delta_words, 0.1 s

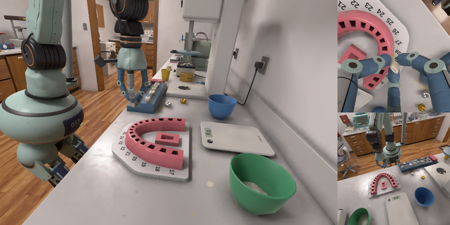R -101 193 499, 1 100 1, -10 -1 99, 10, tips 0 -13 146, 12 7 146, -10 6 145. Base. Camera 326, 3 43 90, 100 -7 0

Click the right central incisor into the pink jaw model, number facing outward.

R right 2 down 12 near 34 tipnear 1 cw 1 close 10t500515492i482487488m517489489
